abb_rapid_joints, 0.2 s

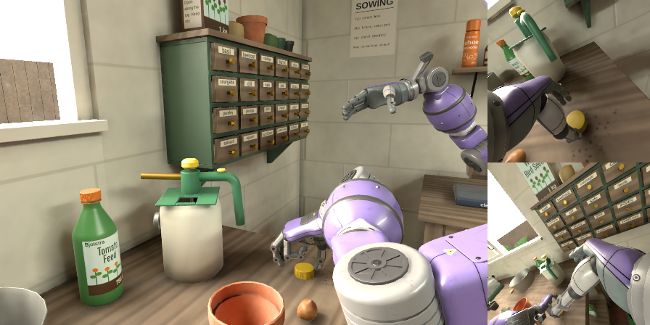R joints 66 68 7 122 -81 68 -108, 449 -211 353, 12 88 -45, 99 -12 2, 96, tips 15 -12 123, 21 106 124, 4 106 125, -13 107 122. L joints 95 34 -76 118 -149 93 -87, 529 57 32, 10 -12 -99, -96 -26 -7, 63, tips 15 -8 124, 24 -86 125, 6 -85 125, -10 -40 66. Torso joints 401. Camera 301 669 388, 50 -84 -20, -86 -51 -2
T_ROB_R: MoveAbsJ [65.5,68.1,7.0,122.0,-80.5,68.3,-107.9], vmax, fine, tool0;
T_ROB_R: g_MoveTo 96.0;
T_ROB_R: Set_thumb [14.9,-12.0,123.1];
T_ROB_R: Set_index [21.1,105.6,124.2];
T_ROB_R: Set_middle [3.9,106.3,125.3];
T_ROB_R: Set_ring [-12.6,106.7,121.6];
T_ROB_L: MoveAbsJ [95.2,34.2,-76.4,117.5,-148.7,92.9,-87.0], vmax, fine, tool0;
T_ROB_L: g_MoveTo 62.7;
T_ROB_L: Set_thumb [15.2,-8.0,124.3];
T_ROB_L: Set_index [23.7,-86.1,125.3];
T_ROB_L: Set_middle [5.8,-85.2,125.3];
T_ROB_L: Set_ring [-9.8,-40.2,66.3];
Set_torso [401.0];

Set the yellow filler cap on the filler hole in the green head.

T_ROB_L: MoveAbsJ [93.6,34.1,-77.8,116.6,-150.9,91.2,-86.3], vmax, fine, tool0;
T_ROB_L: g_MoveTo 57.9;
T_ROB_L: Set_thumb [15.2,-10.3,124.3];
T_ROB_L: Set_index [23.7,-84.1,125.3];
T_ROB_L: Set_middle [5.8,-83.9,125.3];
T_ROB_L: Set_ring [-9.8,-40.2,66.2];
